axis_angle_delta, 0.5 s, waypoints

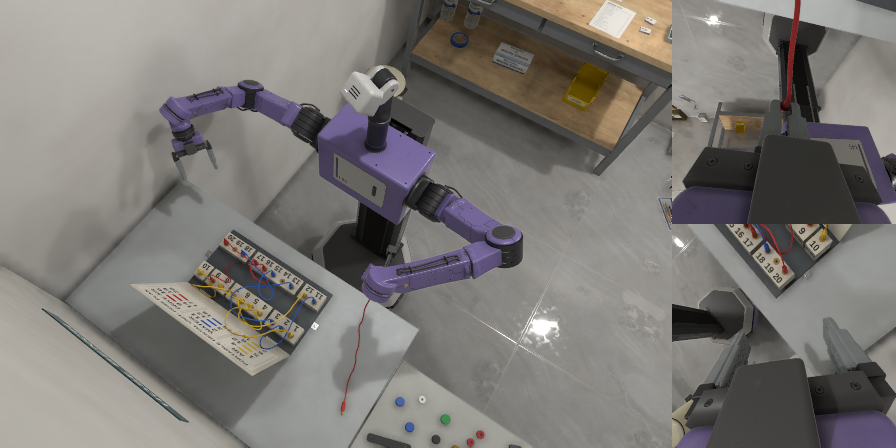R 391 -458 1118, 25 44 -86, 88 -48 1, 94. L 350 236 1135, -41 -16 -90, 9 -99 13, 11. Base. Camera 829 405 2477, -36 -25 -90, -59 81 1

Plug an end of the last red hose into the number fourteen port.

right position: 0.1 0.0 0.0; rotation: 0.51 0.05 -0.86 0.2
left position: 2.5 -11.8 -1.0; rotation: 0.11 -0.99 0.01 28.5; gripper: 0.0
base: 0.0 0.0 0.0
